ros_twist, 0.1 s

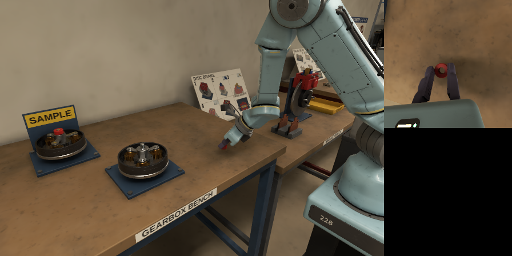R 182 -417 41, 23 -58 -78, -93 -37 0, 26. Base. Camera 741 65 431, -58 -70 -42, -77 64 1

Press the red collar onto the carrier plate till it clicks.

twist: {linear: {x: 0.202, y: -0.050, z: 0.107}, angular: {x: 0.00, y: -0.01, z: -0.13}}
gripper: {position: 0.000}
cmd_vel: {linear: {x: 0.000, y: 0.000}, angular: {z: 0.00}}
